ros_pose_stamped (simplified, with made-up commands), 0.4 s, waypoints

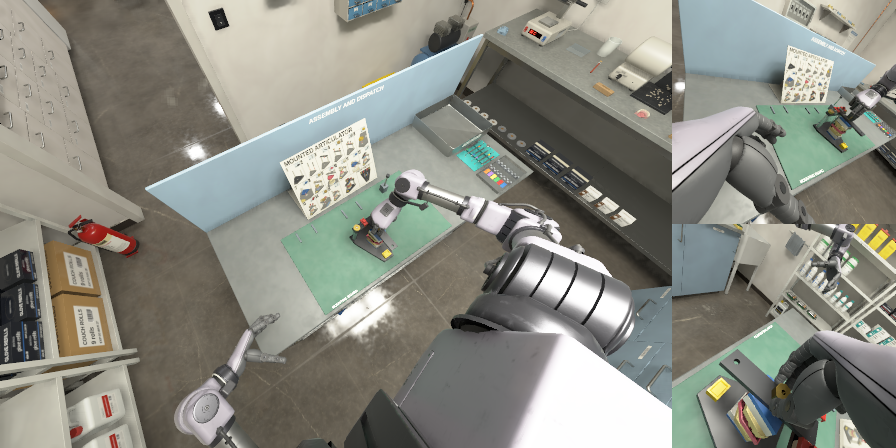R 290 -408 164, 0 3 -100, 7 100 3, 16, tips 15 30 124, 22 61 126, 5 63 125, -12 41 57, -28 39 52. L 298 93 244, -50 -67 -55, -86 47 21, 96, tips 15 12 123, 26 -105 124, 5 -106 125, -16 -106 122, -40 -102 103. Base. Head -48 66. Camera 200 -44 962, 27 -30 -91, -74 -67 0
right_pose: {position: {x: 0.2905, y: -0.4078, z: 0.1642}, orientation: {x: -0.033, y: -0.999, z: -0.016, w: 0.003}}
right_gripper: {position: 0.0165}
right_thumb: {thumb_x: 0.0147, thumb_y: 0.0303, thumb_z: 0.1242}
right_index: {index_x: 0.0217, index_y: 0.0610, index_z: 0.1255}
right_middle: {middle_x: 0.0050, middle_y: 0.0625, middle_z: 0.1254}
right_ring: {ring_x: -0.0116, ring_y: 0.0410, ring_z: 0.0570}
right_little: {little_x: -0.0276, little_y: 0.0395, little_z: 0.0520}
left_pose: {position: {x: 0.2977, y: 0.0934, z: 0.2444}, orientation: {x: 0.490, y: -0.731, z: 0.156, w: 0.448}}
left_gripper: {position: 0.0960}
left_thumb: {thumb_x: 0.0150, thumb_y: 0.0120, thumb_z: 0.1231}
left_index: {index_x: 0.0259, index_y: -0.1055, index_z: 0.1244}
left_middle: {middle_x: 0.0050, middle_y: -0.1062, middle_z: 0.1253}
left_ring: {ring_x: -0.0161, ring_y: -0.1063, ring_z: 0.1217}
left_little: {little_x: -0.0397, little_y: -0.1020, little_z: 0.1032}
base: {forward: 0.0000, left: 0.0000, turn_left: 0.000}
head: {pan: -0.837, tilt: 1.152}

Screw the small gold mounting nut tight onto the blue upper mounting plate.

right_pose: {position: {x: 0.2921, y: -0.4014, z: 0.1674}, orientation: {x: -0.416, y: -0.909, z: -0.013, w: -0.008}}
right_gripper: {position: 0.0010}
right_thumb: {thumb_x: 0.0172, thumb_y: 0.0468, thumb_z: 0.1186}
right_index: {index_x: 0.0207, index_y: 0.0542, index_z: 0.1226}
right_middle: {middle_x: 0.0050, middle_y: 0.0535, middle_z: 0.1214}
right_ring: {ring_x: -0.0116, ring_y: 0.0421, ring_z: 0.0561}
right_little: {little_x: -0.0274, little_y: 0.0399, little_z: 0.0514}
left_pose: {position: {x: 0.2979, y: 0.0932, z: 0.2442}, orientation: {x: 0.490, y: -0.731, z: 0.156, w: 0.448}}
left_index: {index_x: 0.0259, index_y: -0.1054, index_z: 0.1244}
base: {forward: 0.0001, left: -0.0002, turn_left: 0.000}
